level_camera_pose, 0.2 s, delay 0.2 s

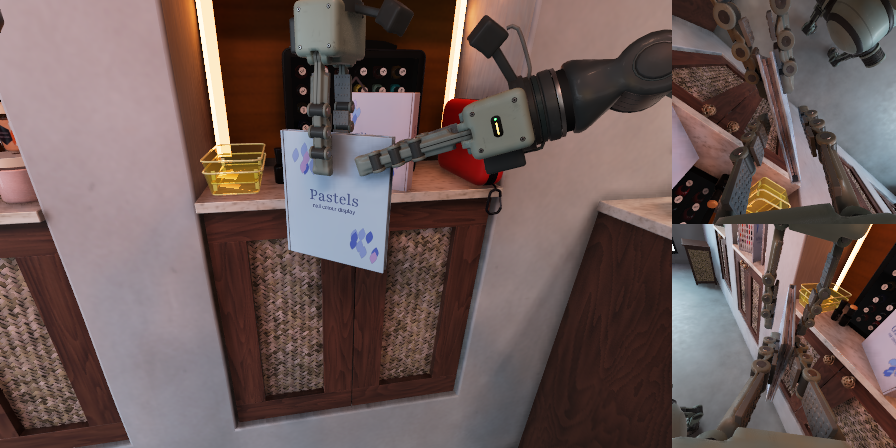R 48 84 391, -83 37 41, 44 0 90, 13. L -4 82 417, 0 100 0, -43 0 -90, 42. Camera 194, 0 39 92, 100 0 0
R512521348417537541544500590013 L499521354500600500457500410042

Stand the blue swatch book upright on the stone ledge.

R512521348416537541544500590000 L499521354500600500456500410002
